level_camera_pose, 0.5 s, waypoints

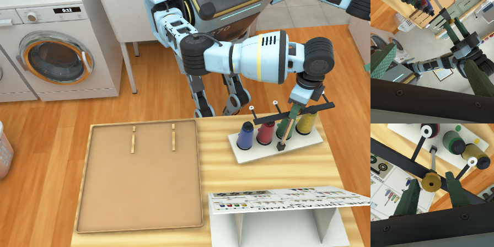R 289 749 542, -1 100 -2, 56 2 83, 42. L 529 690 646, -91 38 -16, -18 -73 -65, 110. Base. Camera 1008, -5 83 56, 100 6 0
R572687386499600498556502583042 L632673412409538484482427435110 B500500500

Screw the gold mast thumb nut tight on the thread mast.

R572687386499600498556503583002
